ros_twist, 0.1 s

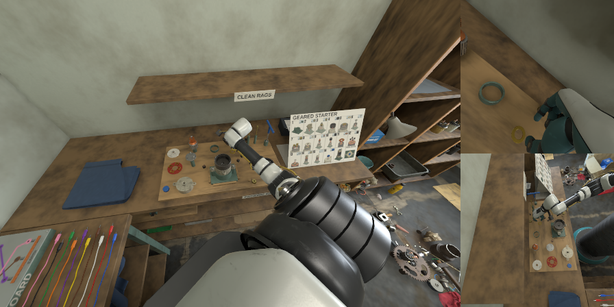R 492 -508 91, 0 1 -100, 85 -52 -1, 15, tips 15 25 124, 16 67 124, 6 43 74, -10 40 65, -21 39 59. Base. Head -44 49. Camera 50 -60 724, 47 -46 -75, -69 -72 0

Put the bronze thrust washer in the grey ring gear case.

twist: {linear: {x: -0.001, y: 0.001, z: -0.059}, angular: {x: 0.00, y: 0.00, z: 0.00}}
gripper: {position: 0.022}
thumb: {thumb_x: 0.000, thumb_y: 0.000, thumb_z: 0.000}
index: {index_x: 0.000, index_y: 0.000, index_z: 0.000}
middle: {middle_x: 0.000, middle_y: 0.000, middle_z: 0.000}
ring: {ring_x: 0.000, ring_y: 0.000, ring_z: 0.000}
little: {little_x: 0.000, little_y: 0.000, little_z: 0.000}
cmd_vel: {linear: {x: 0.000, y: 0.000}, angular: {z: 0.00}}
head: {pan: 0.00, tilt: 0.00}
